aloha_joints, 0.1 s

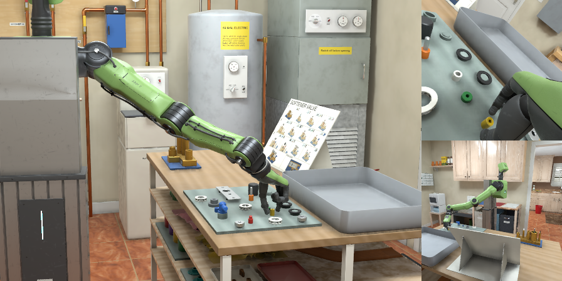R joints 147 133 36 -77 -87, -229 -690 851, 1 -2 -100, 45 -89 2, 14, tips 15 26 124, 15 67 125, 6 44 74, -10 40 66. Torso joints 742. Base. Camera -2006 -235 1401, 97 -14 -18, -15 -99 0
[2.573, 2.317, 0.635, -1.349, -1.524, 0.15, 0.015, 0.026, 0.124, 0.015, 0.067, 0.125, 0.006, 0.044, 0.074, -0.010, 0.040, 0.066, 0.742, 0.000, 0.000, 0.000]

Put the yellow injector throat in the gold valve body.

[2.576, 2.317, 0.637, -1.345, -1.518, 0.08, 0.015, 0.030, 0.124, 0.015, 0.062, 0.125, 0.006, 0.044, 0.075, -0.010, 0.040, 0.066, 0.742, 0.000, 0.000, 0.000]
